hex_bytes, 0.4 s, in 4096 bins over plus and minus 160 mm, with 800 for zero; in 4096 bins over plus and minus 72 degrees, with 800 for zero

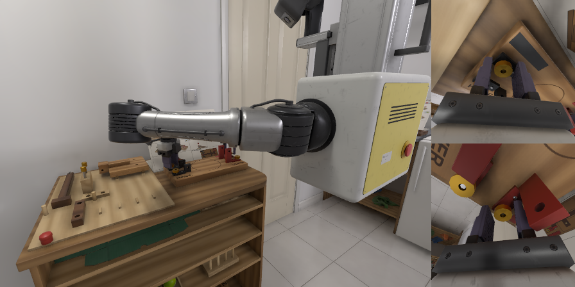R 68 304 967, 0 100 0, -99 0 11, 35. L -205 303 808, 0 100 0, 45 0 89, 35. Base. Camera 367, -1 26 97, 100 2 0

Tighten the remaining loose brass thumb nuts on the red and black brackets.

8018027FE8048002A0A178038017FF7FC80029AA0C800800800
